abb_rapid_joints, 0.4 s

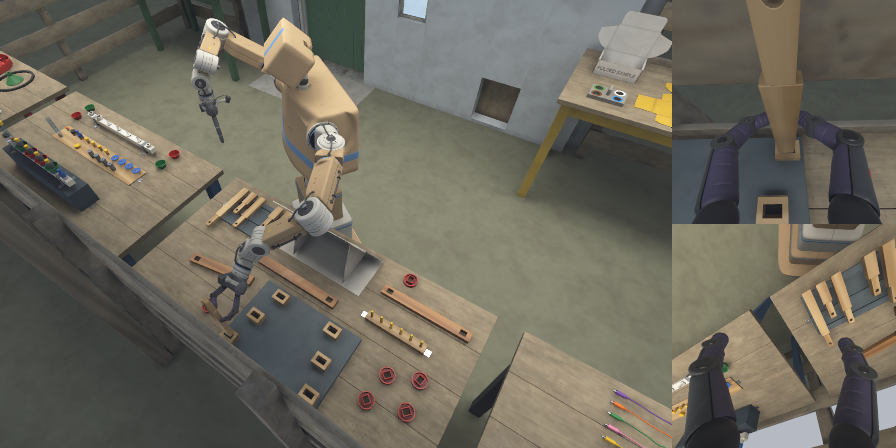R joints 127 24 -103 106 -84 32 80, 360 -193 1191, 0 0 -100, 0 100 0, 126, tips 0 -74 146, 0 74 147. L joints 95 63 -124 91 -23 -47 -135, 552 575 1052, 71 48 -52, 56 -83 0, 27, tips 0 22 145, 0 -22 146. Torso joints 617. Base. Camera 353 1227 2200, -20 -58 -79, -93 38 -4
T_ROB_R: MoveAbsJ [126.8,24.3,-103.1,105.9,-83.6,32.4,79.6], vmax, fine, tool0;
T_ROB_R: g_MoveTo 126.1;
T_ROB_R: Set_thumb [0.0,-74.4,146.1];
T_ROB_R: Set_index [0.0,73.6,146.7];
T_ROB_L: MoveAbsJ [95.1,63.4,-123.5,90.7,-23.2,-47.2,-135.4], vmax, fine, tool0;
T_ROB_L: g_MoveTo 26.7;
T_ROB_L: Set_thumb [0.0,21.6,145.0];
T_ROB_L: Set_index [0.0,-21.7,145.8];
Set_torso [617.0];
Set_base [0.0,0.0,0.0];

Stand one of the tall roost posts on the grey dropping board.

T_ROB_L: MoveAbsJ [95.0,62.9,-123.2,90.6,-23.7,-47.3,-134.9], vmax, fine, tool0;
T_ROB_L: g_MoveTo 12.1;
T_ROB_L: Set_thumb [0.0,-10.5,128.0];
T_ROB_L: Set_index [0.0,24.3,116.8];
